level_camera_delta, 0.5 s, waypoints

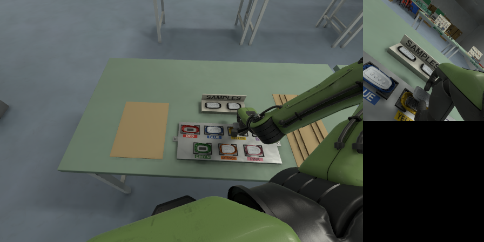R 240 564 336, 8 99 7, 4 -7 100, 13, tips 17 27 107, 17 66 107, 6 45 65, -10 43 58. Base. Camera 596, 0 84 54, 100 0 0

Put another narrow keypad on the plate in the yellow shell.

R496511486495499501496t500504498i500497499m500499503r500499502
